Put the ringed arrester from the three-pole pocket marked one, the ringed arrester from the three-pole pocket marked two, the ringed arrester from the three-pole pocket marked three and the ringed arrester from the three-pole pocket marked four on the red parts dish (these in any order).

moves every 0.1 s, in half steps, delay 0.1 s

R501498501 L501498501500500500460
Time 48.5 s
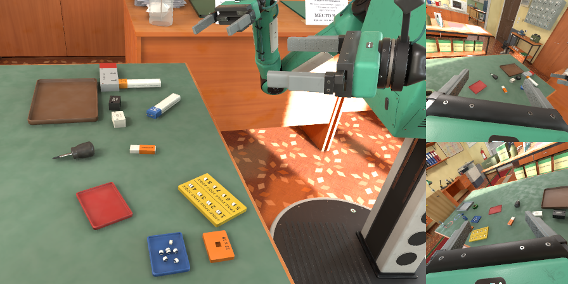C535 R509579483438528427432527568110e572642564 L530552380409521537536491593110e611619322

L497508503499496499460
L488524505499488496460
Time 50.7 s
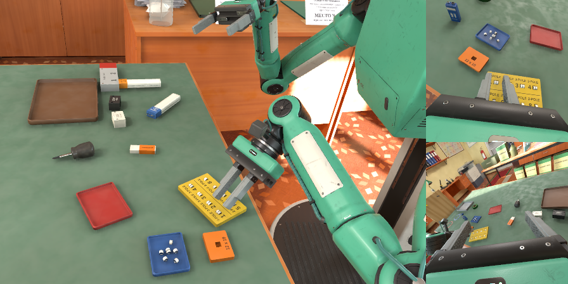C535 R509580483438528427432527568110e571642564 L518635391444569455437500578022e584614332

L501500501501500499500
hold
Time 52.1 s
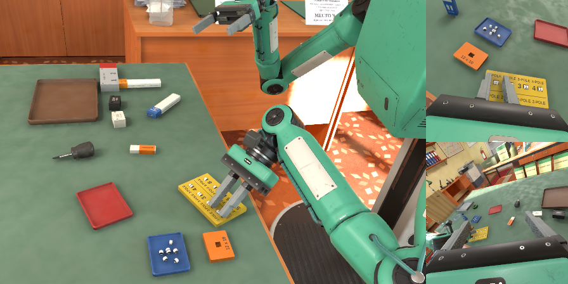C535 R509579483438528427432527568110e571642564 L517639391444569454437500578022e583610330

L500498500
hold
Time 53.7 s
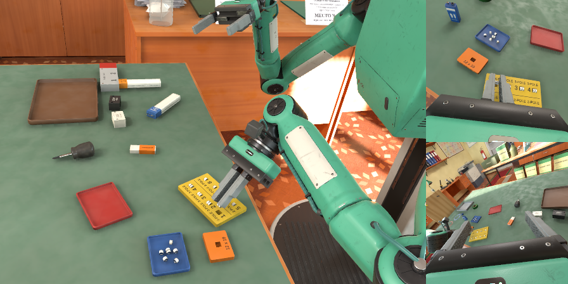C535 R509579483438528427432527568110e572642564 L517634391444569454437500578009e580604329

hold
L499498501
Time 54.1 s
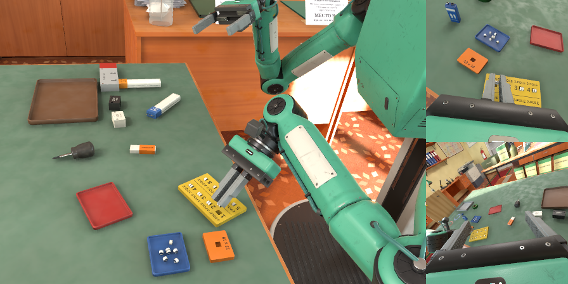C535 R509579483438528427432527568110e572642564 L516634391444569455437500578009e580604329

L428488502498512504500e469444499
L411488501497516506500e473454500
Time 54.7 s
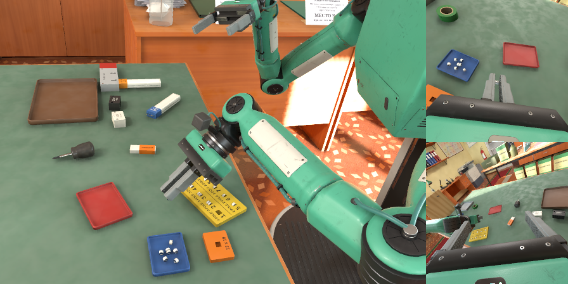C535 R509579483438528427432527568110e572642564 L488631391433565464452500588009e572593330

L398500502498522507500e477494519
L400504501498520507500e474494522
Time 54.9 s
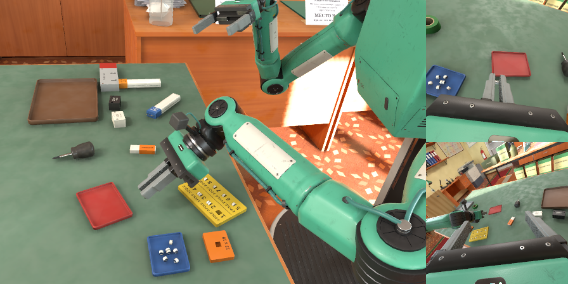C535 R509579483438528427432527568110e572642564 L476631391429563469460500592009e570592332

L407514502498516504500e472500526
L419522501500510503500
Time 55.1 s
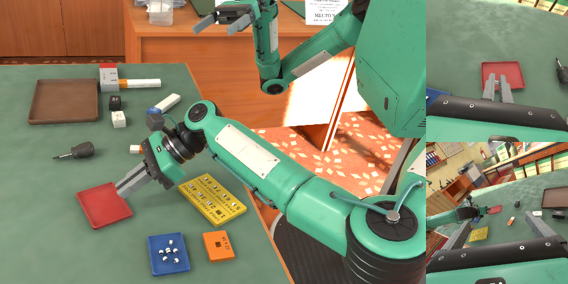C535 R509580483438528427432527568110e572642564 L465632391426561473466501594009e567591334

L445526502500504503500
L472526502
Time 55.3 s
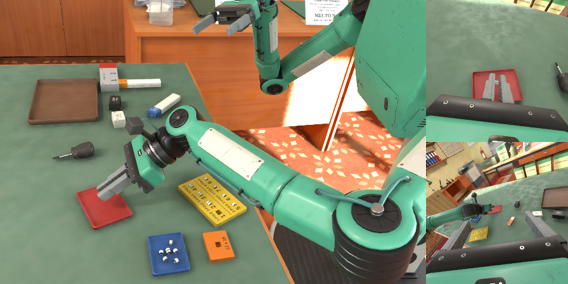C535 R509580483438528427432527568110e571642564 L457635391425561475469500595009e564592337

L490520501
L497514500
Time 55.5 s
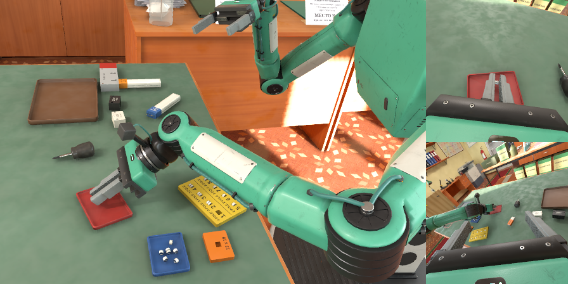C535 R509579483438528427432527568110e571642564 L455637391424561475469500595009e563594340

L500508500
hold
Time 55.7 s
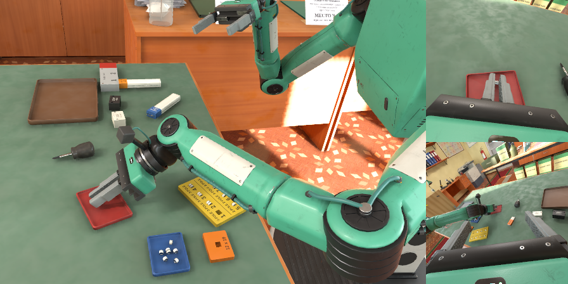C535 R509579483438528427432527568110e571642564 L454639391424560475469500595009e563594340

hold
L503500503500500500513
hold
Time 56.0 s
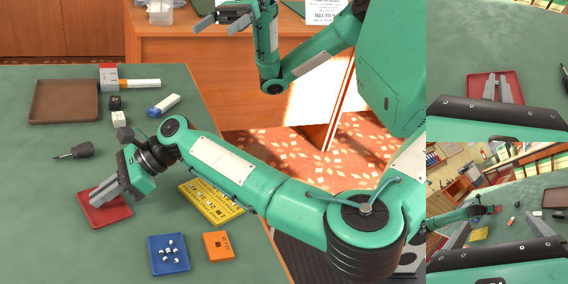C535 R509579483438528427432527568110e571642564 L454639391424560475469500595009e563595340

hold
hold
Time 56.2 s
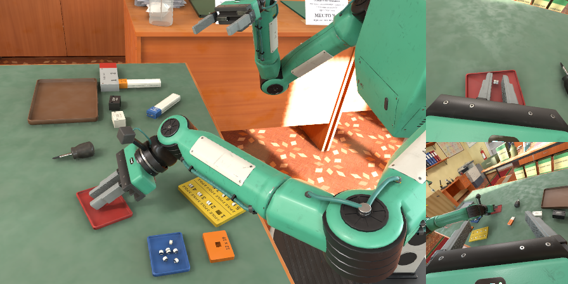C535 R509580483438528427432527568110e571642564 L454639391424560475469500595022e563595340

L506488500
L511472500
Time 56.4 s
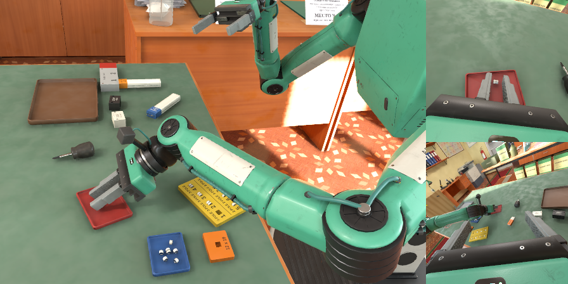C535 R509580483438528427432527568110e571642564 L454639391424560475469500595022e562595340

L532460503500498500500
L563458506501492499500
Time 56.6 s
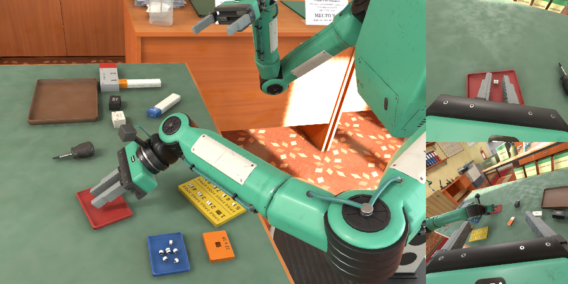C535 R509580483438528427432527568110e571642564 L455637391424560475469500595022e563594339

L587466509502486496500e515488481
L597480511503480494500e512494486
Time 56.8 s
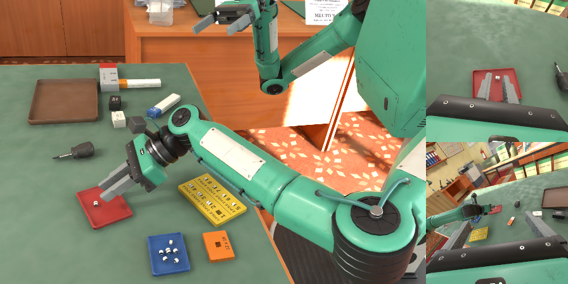C535 R509579483438528426432527568110e571642564 L462632392425561474467500594022e565593337

L603492511503474494500e507506496
L606498511503472492500e506514500
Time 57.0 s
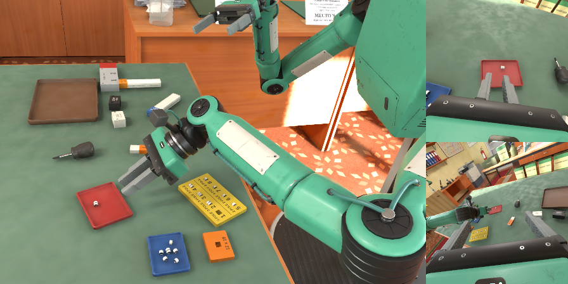C535 R509579483438528426432527568110e572642564 L475630393429563468458499591022e567592334

L606502511503472492500e501508501
L606508511503474492500e496490501
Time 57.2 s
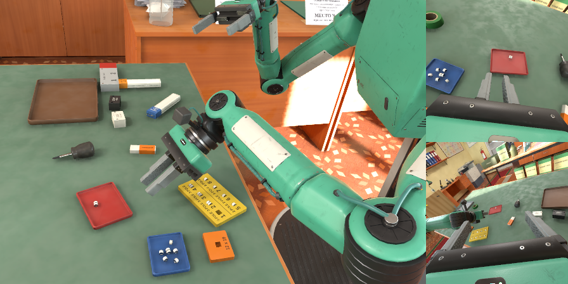C535 R509579483438528427432527568110e572642564 L483630394433565463451499587022e568593334

L600512511502478493500e490472498
L592516508502484496500e489466502
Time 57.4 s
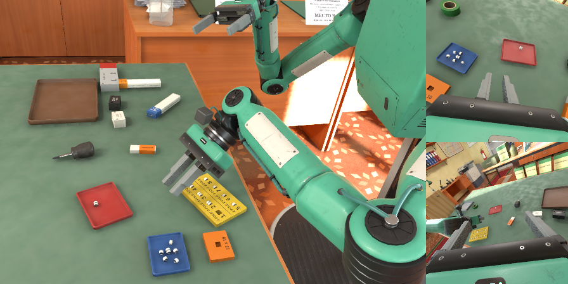C535 R509579483438528427432527568110e572642564 L495631395439567458443499582022e568592334

L575520507500490497500e490470501
L551520505e491476503
